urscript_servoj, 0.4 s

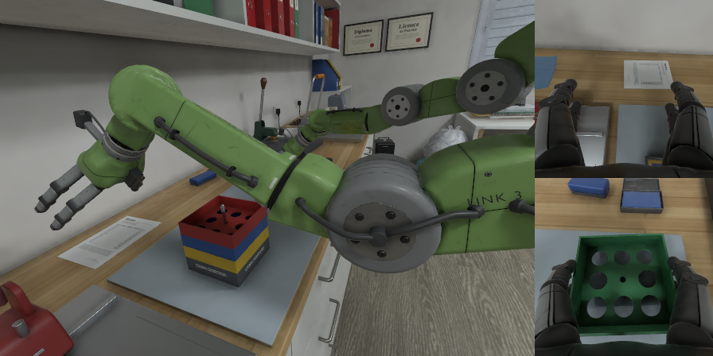R joints 10 33 30 20 49 -55 54, 799 -224 47, 67 29 -68, 41 -91 0, 125, tips 18 -73 146, 18 69 148, -18 74 142, -18 -78 140. L joints 20 -10 68 61 157 82 -114, 656 407 209, 72 26 -64, 34 -94 0, 126, tips 18 74 147, 18 -74 147, -18 -74 147, -18 74 147. Torso joints 752. Base. Camera 123 484 389, 66 -65 -37, -72 -69 -7
servoj([0.1808, 0.5820, 0.5243, 0.3417, 0.8485, -0.9523, 0.9499]) # right
rq_move(1) # right
set_thumb([0.018, -0.073, 0.146]) # right
set_index([0.018, 0.069, 0.148]) # right
set_middle([-0.018, 0.074, 0.142]) # right
set_ring([-0.018, -0.078, 0.140]) # right
servoj([0.3537, -0.1721, 1.1886, 1.0663, 2.7386, 1.4303, -1.9825]) # left
rq_move(0) # left
set_thumb([0.018, 0.074, 0.147]) # left
set_index([0.018, -0.074, 0.147]) # left
set_middle([-0.018, -0.074, 0.147]) # left
set_ring([-0.018, 0.074, 0.147]) # left
set_torso([0.752])
set_base([0.000, 0.000, 0.0000])

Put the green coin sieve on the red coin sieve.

servoj([0.0870, 0.2555, 0.8898, 0.5362, 0.7421, -1.1374, 1.2698]) # right
rq_move(31) # right
set_thumb([0.019, -0.042, 0.151]) # right
set_index([0.018, 0.019, 0.150]) # right
set_middle([-0.018, 0.048, 0.149]) # right
set_ring([-0.018, -0.046, 0.149]) # right
servoj([0.3539, -0.1734, 1.1868, 1.0670, 2.7400, 1.4273, -1.9815]) # left
set_torso([0.753])
set_base([0.000, 0.000, -0.0001])
